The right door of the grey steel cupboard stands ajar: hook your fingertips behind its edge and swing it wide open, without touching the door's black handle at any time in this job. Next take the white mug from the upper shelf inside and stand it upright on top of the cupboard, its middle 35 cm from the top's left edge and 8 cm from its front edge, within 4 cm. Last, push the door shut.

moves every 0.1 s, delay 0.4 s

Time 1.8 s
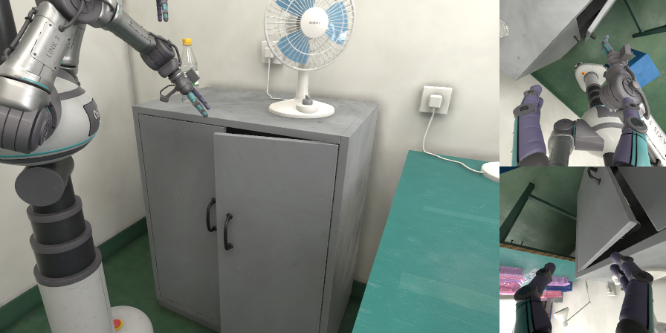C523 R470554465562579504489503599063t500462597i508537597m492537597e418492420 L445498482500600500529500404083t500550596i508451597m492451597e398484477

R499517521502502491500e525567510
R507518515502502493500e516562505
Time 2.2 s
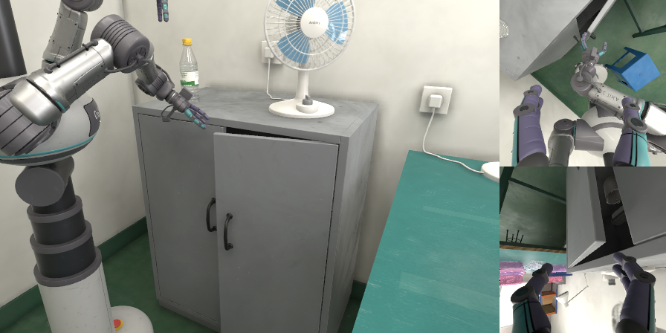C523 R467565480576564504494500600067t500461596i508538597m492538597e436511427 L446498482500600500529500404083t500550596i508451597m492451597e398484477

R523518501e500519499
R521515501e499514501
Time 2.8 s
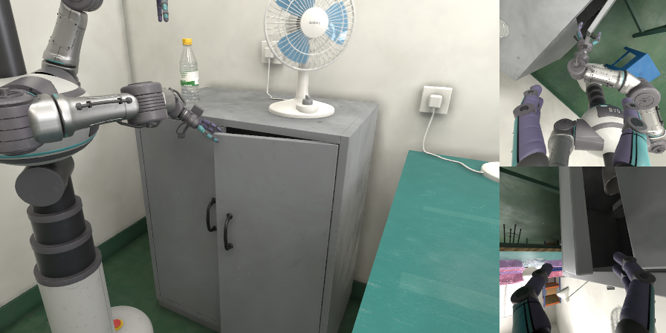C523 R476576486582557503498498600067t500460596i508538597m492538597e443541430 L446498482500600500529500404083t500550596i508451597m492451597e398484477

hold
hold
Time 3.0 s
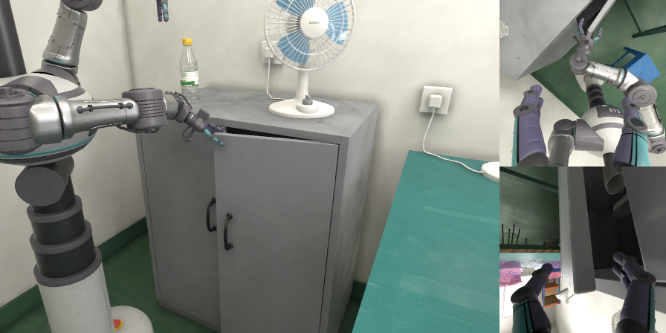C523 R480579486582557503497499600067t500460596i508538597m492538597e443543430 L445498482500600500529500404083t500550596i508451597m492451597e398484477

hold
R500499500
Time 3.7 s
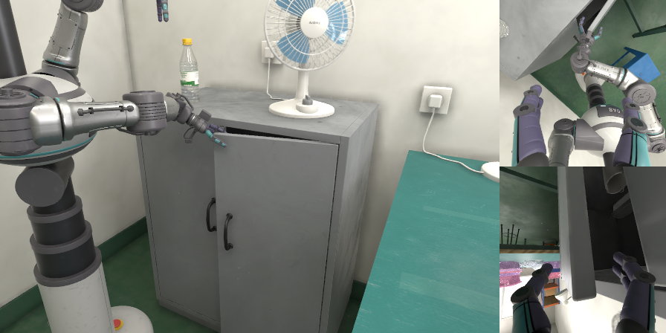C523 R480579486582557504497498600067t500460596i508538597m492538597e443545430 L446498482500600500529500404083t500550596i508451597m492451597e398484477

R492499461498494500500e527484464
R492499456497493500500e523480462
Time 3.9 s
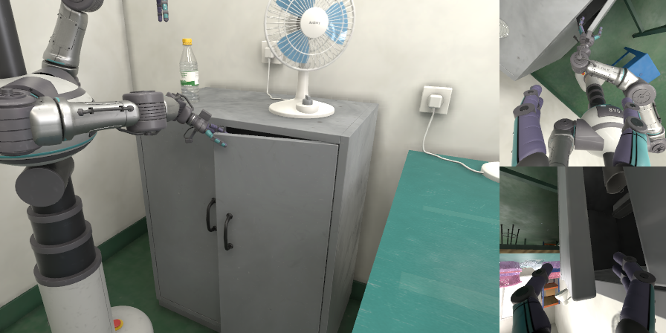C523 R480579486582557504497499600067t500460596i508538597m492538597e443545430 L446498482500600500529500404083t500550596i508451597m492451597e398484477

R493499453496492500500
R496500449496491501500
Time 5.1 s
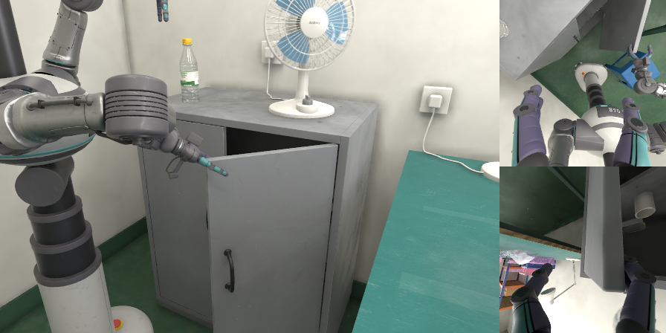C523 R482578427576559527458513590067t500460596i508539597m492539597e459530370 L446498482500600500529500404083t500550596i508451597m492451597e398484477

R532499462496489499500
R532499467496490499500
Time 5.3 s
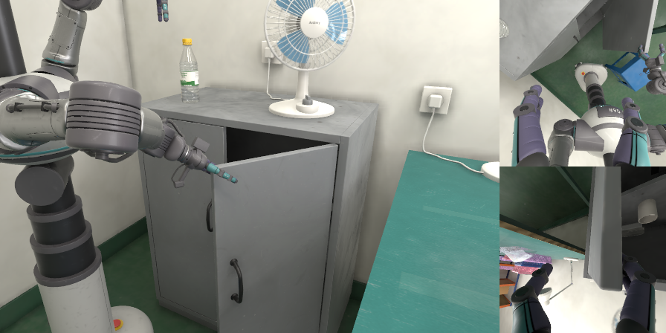C523 R487577417574559531451517586067t500460596i508539597m492539597e453530356 L446498482500600500529500404083t500550596i508451597m492451597e398483477

R531499472497491499500
R530499477498491499500
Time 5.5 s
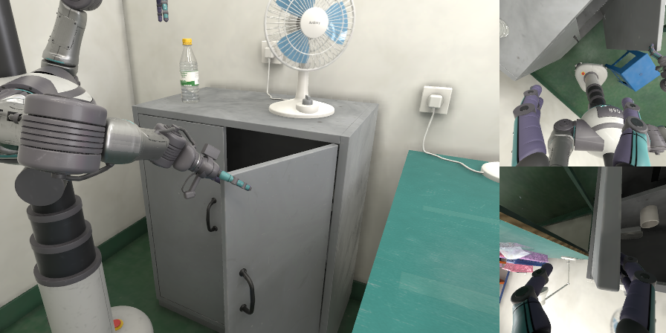C523 R493577407572559536444520581067t500460596i508539597m492539597e445531345 L446498482500600500529500404083t500550596i508451597m492451597e398484477

R528500481498491499500
R526499482498494498500
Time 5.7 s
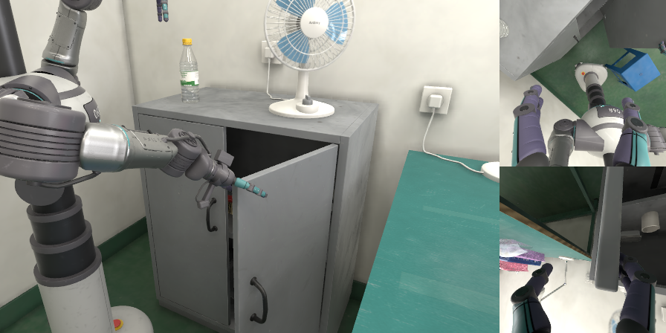C523 R500577399569560540438522575067t500460596i508539597m492539597e441532341 L445498482500600500529500404083t500550596i508451597m492451597e398483477

R526496482498496497500
R524497485498495498500
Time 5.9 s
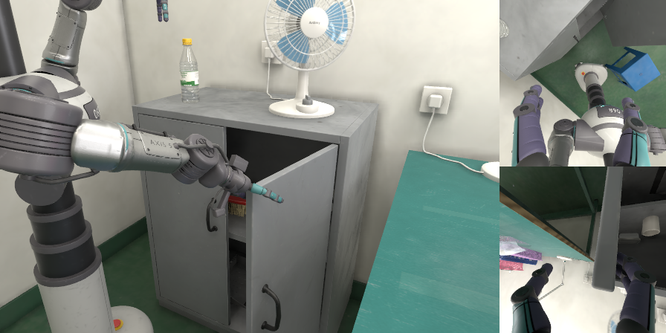C523 R507577394567560543433524571067t500460596i508539597m492539597e440530340 L446498482500600500529500404083t500550596i508451597m492451597e398483477

R522499488498494499500
R519500490498495500500
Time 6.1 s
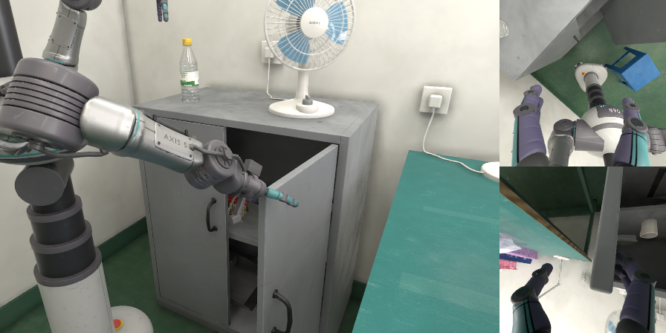C523 R513577390565560546429525566067t500460596i508539597m492539597e443523345 L446498482500600500529500404083t500550596i508451597m492451597e398483477

R515500492499496500500
R508500496
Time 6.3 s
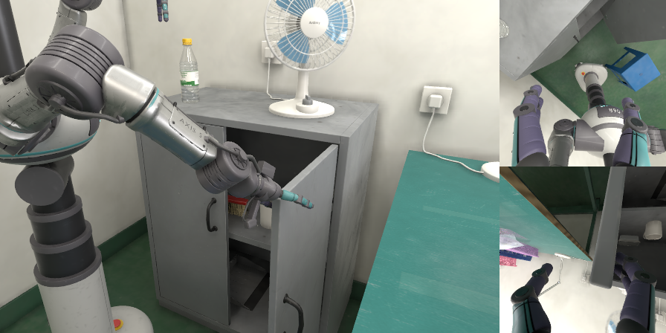C523 R518576386565559547428528564067t500460596i508539597m492539597e448516355 L446498482500600500529500404083t500550596i508451597m492451597e398483477

hold
R500499500
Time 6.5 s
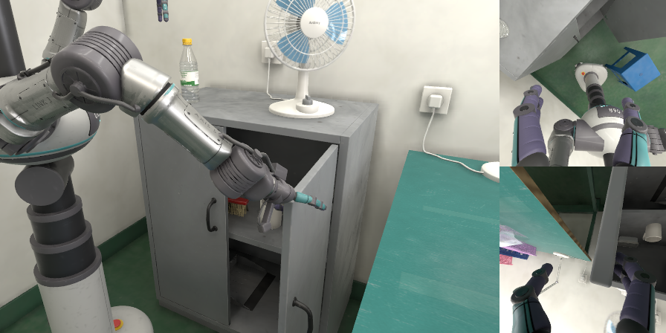C523 R523576384563560549426529560067t500460596i508539597m492539597e451515361 L446498482500600500529500404083t500550596i508451597m492451597e398483477

hold
R499499499 L500501500t500499500i500501500m500501500
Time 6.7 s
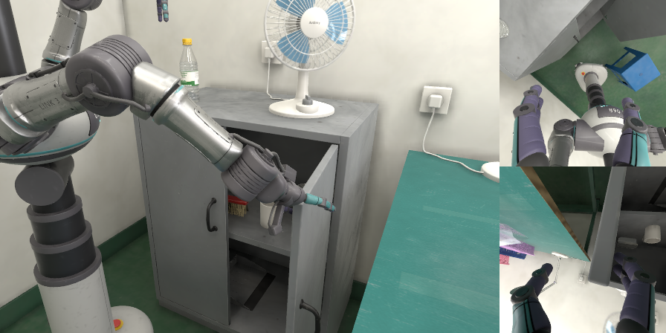C523 R526576382562560551424530558067t500460596i508539597m492539597e454517364 L446498482500600500529500404083t500550596i508451597m492451597e398483477

R494494495 L503508498503503499500
R488488490t500501500i500499500m500499500 L507517496506506498500t500498500i500502500m500502500
R484483487500499499500 L511527494508509498500t500496501i500503501m500503501
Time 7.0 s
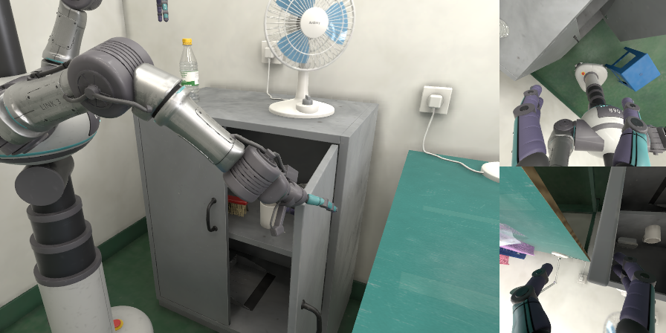C523 R526576382562560551424530558067t500460596i508539597m492539597e454518365 L446498482500600500529500404083t500550596i508451597m492451597e398483477

R484478486t500502500i500498500m500498500 L514535493510511497500t500487504i500510503m500510503
R486470486499497497500t500505500i500495500m500495500 L516540492512512496500t500498500i500502500m500502500
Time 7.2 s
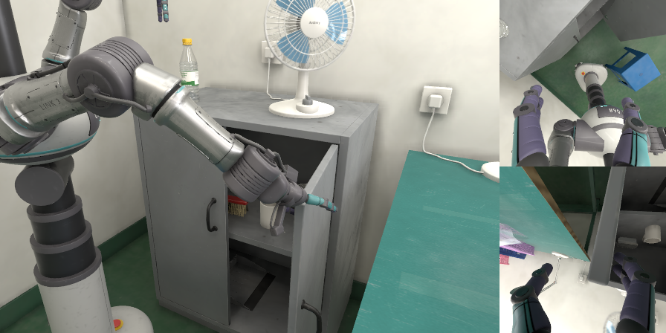C523 R525576382562560551424530558067t500460596i508539597m492539597e454518365 L446499482500600501529500404083t500550596i508451597m492451597e398483477

R488464486499496495500t500509500i500492500m500492500 L516541492513513496500t500491502i500507502m500507502
R490461486500495494500t500510500i500490500m500490500 L517542492513513496500t500505497i500496498m500496498e504503493
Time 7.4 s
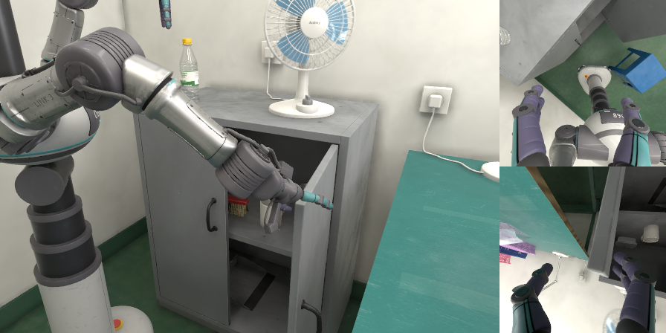C523 R523573379562560551424530558067t500461596i508539597m492539597e452515363 L448503481502600506524505403083t500548596i508452597m492452597e397483476

R491461487500495494500t500508500i500489500m500489500 L517542492513513496500t500501498i500500498m500500498e508504499
R493469490499496495500t500506500i500488500m500488500 L517542492512513496500t500502498i500500498m500500498e512505502
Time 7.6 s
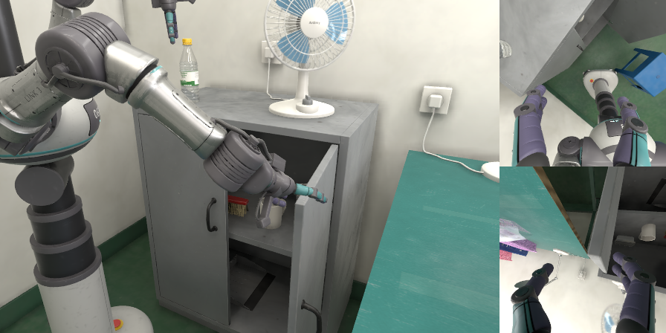C523 R519568376562559551424531557065t500462596i508538597m492538597e449511360 L451511479505599513516513402075t500543598i508457598m492457598e395482473

R496478494499497497500t500505500i500488500m500488500 L517542492512513496500t500497499i500502499m500502499e516507502
R498489497500498498500t500505500i500488500m500488500 L517543492513513497500t500494501i500503501m500503501e520510501
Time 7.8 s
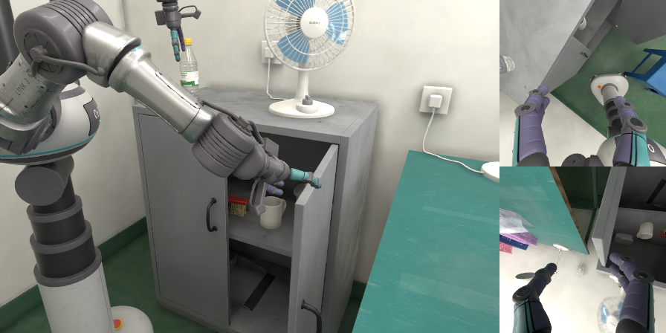C523 R517560373563557553423534554055t500467596i508533597m492533597e445506359 L455520478509597523507522403071t500541598i508458599m492458599e395482470

Rt500506500i500495500m500495500 L517542492513513497500t500482501i500513502m500513502e523512499
Rt500508500i500495500m500495500 L518542493513513496500t500499500i500503500m500503500e525515498
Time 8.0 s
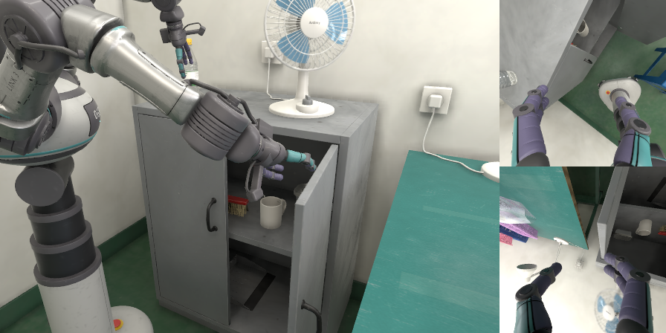C523 R515552371563554555423538551044t500472596i508527597m492527597e441503358 L458529476514594531498531405075t500543597i508457597m492457597e397483470

Rt500505500i500497500 L519542496512514496500t500495500i500505500m500505500e527518497
Rt500505500 L521542501512514496500t500482497i500515499m500515499e529522498
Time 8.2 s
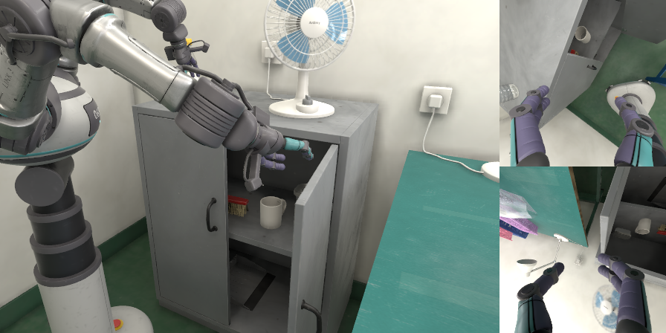C523 R515548370563554556423540549035t500474596i508520597m492520597e439501358 L462538475520591537490540409071t500541596i508459597m492459597e400485470

Rt500504500i500499500m500499500 L524542506513513496500t500504499i500498499m500498499e531527500
Rt500510497i500493498m500493498 L526542509513513496500i500495499m500495499e531532503
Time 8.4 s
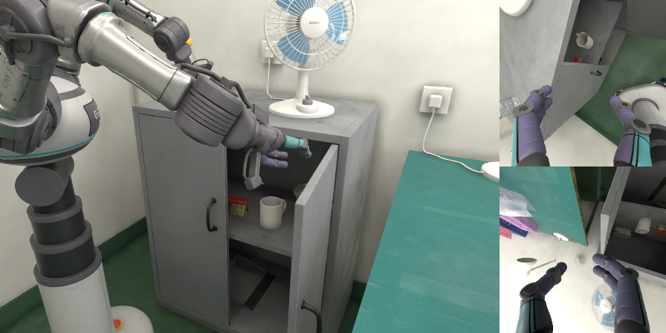C523 R514548369563553557423540549027t500478596i508516597m492516597e438501358 L466547473526586544482549415058t500533597i508464598m492464598e405487470

Rt500501500i500499500m500499500 L526542510513513496500e530536506
R500499500t500503499i500497499m500497499 L526542511513513496500e528540509
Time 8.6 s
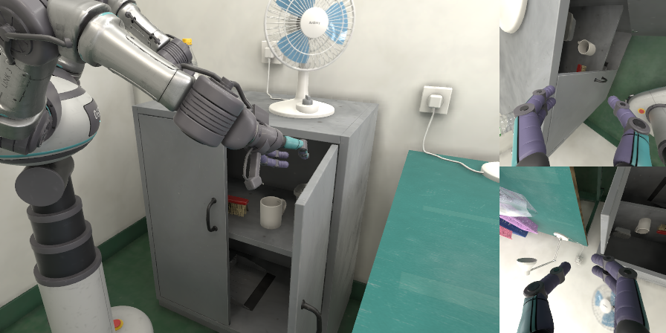C523 R514548370563553557423540549022t500481596i508514597m492514597e439501358 L470557472533581548475557421057t500534597i508465598m492465598e411491469

Rt500498501i500503501m500503501 L526542511513514496500e525544511
L525539510512513496500e521546511
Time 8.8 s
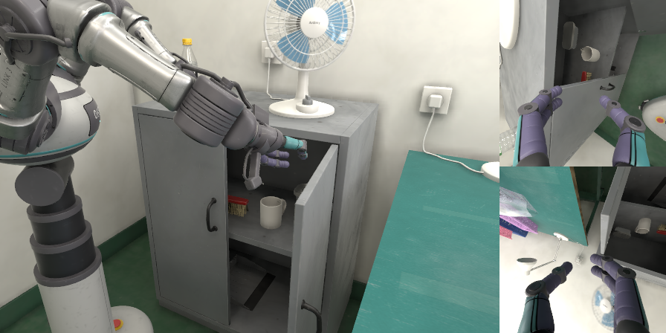C523 R514548370563553557423540549019t500484596i508514597m492514597e439501358 L476566474540575552470564430046t500528597i508470598m492470598e417497469

L523535509511511497500e515543509
Rm500501500 L517527508509509497500e510535507
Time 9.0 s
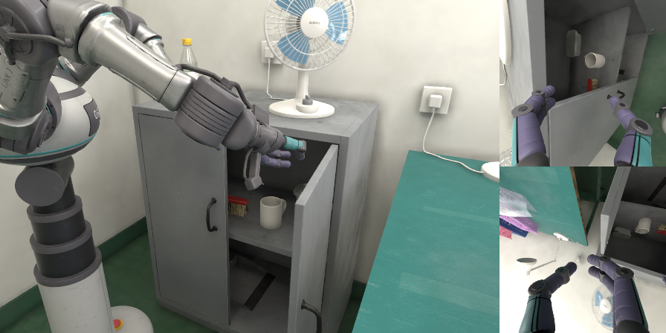C523 R514548370563553557423540549012t500487595i508511596m492511596e439501358 L481575476547569555465571439062t500537596i508464597m492464597e424505471

L511518505506506498500e505524504
L506509502503503499500
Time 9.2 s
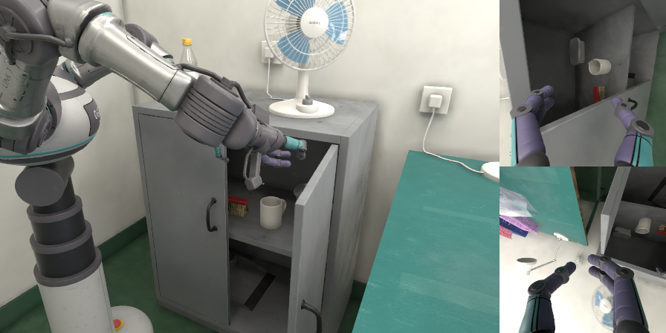C523 R515548370563553557423540549014t500487595i508512596m492512596e439501358 L487584478554563556461577450064t500538596i508463597m492463597e430514473

hold
hold
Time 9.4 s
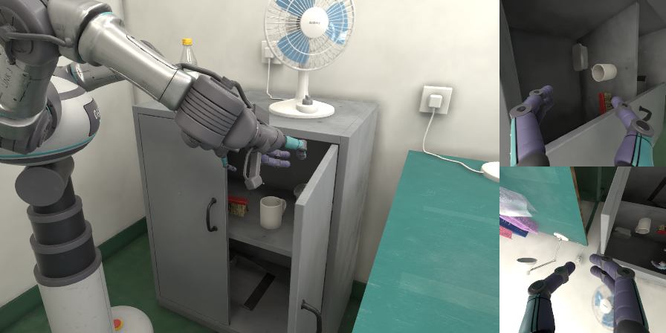C523 R515548370563553557423540549016t500486596i508513597m492513597e439501358 L492591480559558556460582459064t500538596i508463597m492463597e433523475

hold
R500501500 L499501500
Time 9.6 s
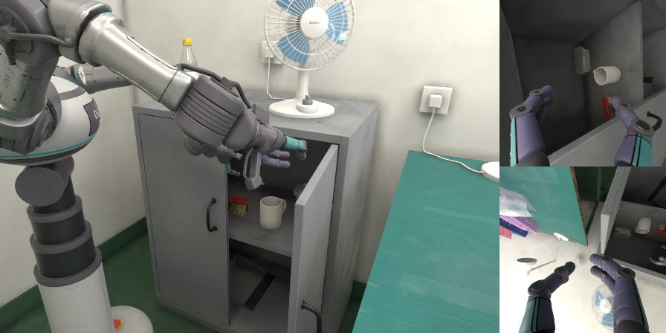C523 R514548370563553557423540549016t500486596i508513597m492513597e439501358 L494594481562555556459584463064t500538596i508463597m492463597e434529476

R500505500e500505500 L499505500e500504500
R500510500e500510500 L500510500e500510501
R499515500e500516500 L500515500e500515501
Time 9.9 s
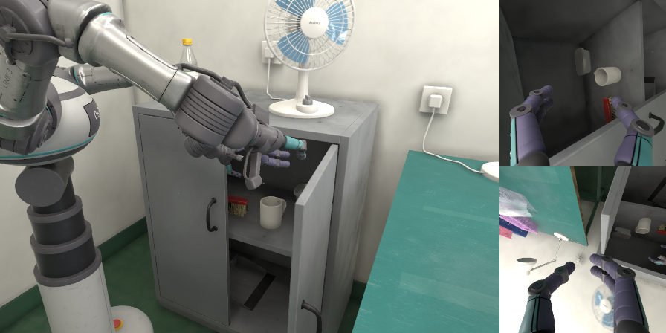C523 R514548370563553557423540549016t500486596i508513597m492513597e439501358 L494594481563554556459584464064t500538596i508463597m492463597e434530476

R499520500e500520500 L500519501e500519500
R500524500e500523499 L500524500e500523499
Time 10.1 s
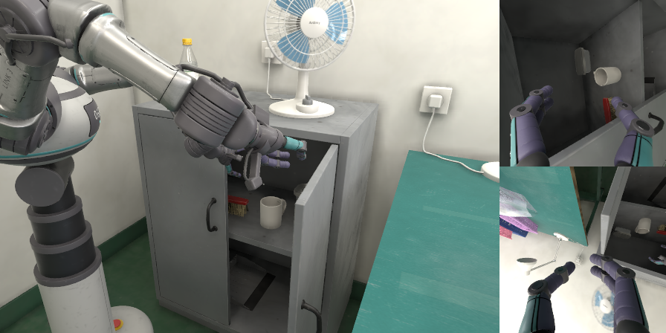C523 R515548369563553557423540549016t500486596i508513597m492513597e439501358 L494595481563554556459584464064t500538596i508463597m492463597e434530476

R500526500e501524498 L500527500e501526499
R500524500e501522499 L500524500e500524500
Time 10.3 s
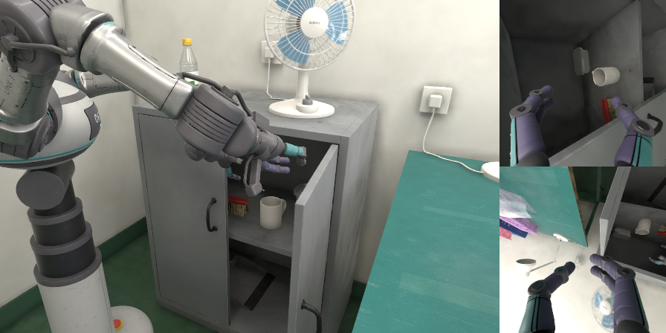C523 R515551369563553557423540549016t500486596i508513597m492513597e439503358 L494597481562554556459584464064t500538596i508463597m492463597e434532476

R500521500e500520500 L500520500e500521500
R500518500e500519501 L499518500e500519500
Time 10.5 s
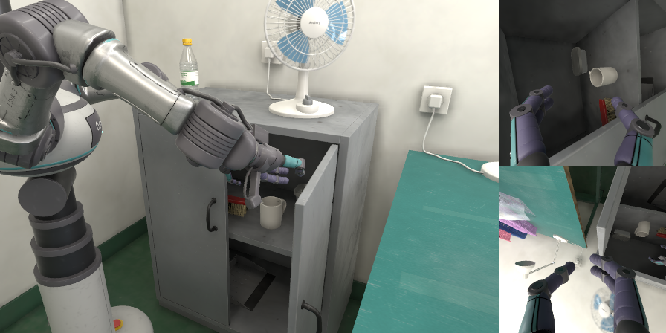C523 R514556369563553557423540549016t500486596i508513597m492513597e439507358 L494602481562554556459584464064t500538596i508463597m492463597e434537476

R500519500e500520500 L499520500e500520500
R499519500e499520500 L500519500e500520500
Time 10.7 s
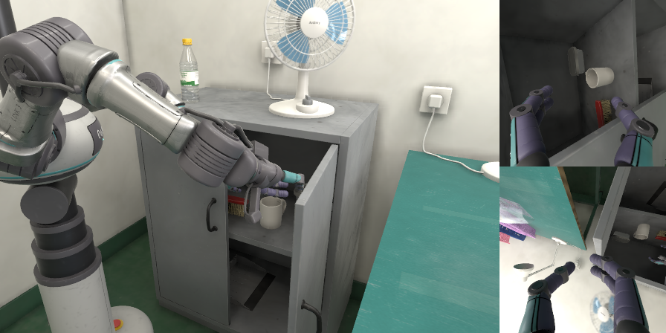C523 R514562369563553557423540549016t500486596i508513597m492513597e439513357 L494608481562554556459584464064t500538596i508463597m492463597e435542475

R499520500e499521500 L500520500e500520500
R500521500e500521500 L500521500e500521500
